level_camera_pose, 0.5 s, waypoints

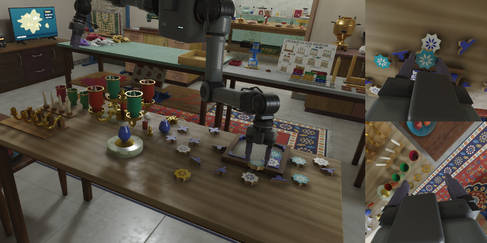R -581 309 1594, -26 95 -17, -47 3 88, 94. L 294 534 854, -1 99 -12, -87 5 49, 57. Base. Camera 605, 2 42 91, 100 -6 0
R355577649474595483453503588094 L574633463499599488413505549057 B500500500

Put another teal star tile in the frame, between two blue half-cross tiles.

R355577649475596484453502588094 L578635484500600496434503575053
